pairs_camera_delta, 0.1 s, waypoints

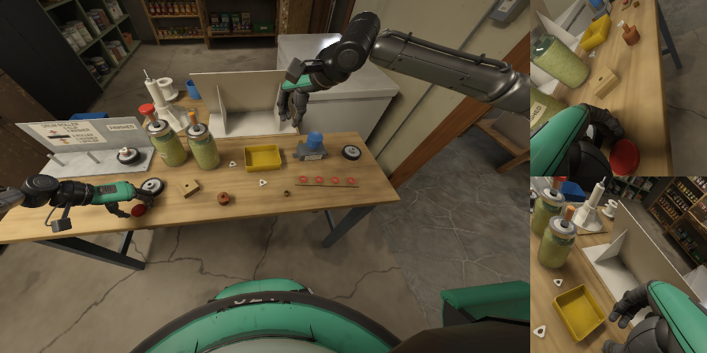R 68 -155 476, -2 60 80, -54 -68 49, 21, tips 15 29 124, 24 65 126, 6 65 125, -10 40 66, -21 39 59. L -422 108 586, -1 59 81, -80 48 -36, 55, tips 15 -12 124, 23 -81 125, 6 -82 125, -10 -40 66, -22 -39 60. Base. Camera 555, 1 -59 -81

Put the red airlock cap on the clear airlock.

R: position x=+0 y=+0 z=+0 rotation rx=+0.3 ry=-0.4 rz=-0.3 thumb thumb_x=-1 thumb_y=+0 thumb_z=+0 index index_x=+0 index_y=+0 index_z=+0 middle middle_x=+0 middle_y=+0 middle_z=+0 ring ring_x=+0 ring_y=+0 ring_z=-1 little little_x=-1 little_y=+0 little_z=+0 | L: position x=+0 y=+1 z=+1 grip=+1 thumb thumb_x=+0 thumb_y=-1 thumb_z=+0 index index_x=+0 index_y=+0 index_z=+0 middle middle_x=+0 middle_y=+0 middle_z=+0 ring ring_x=+0 ring_y=+0 ring_z=+0 little little_x=+0 little_y=+0 little_z=+0 | base forward=+0 left=+0 turn_left=+0.0
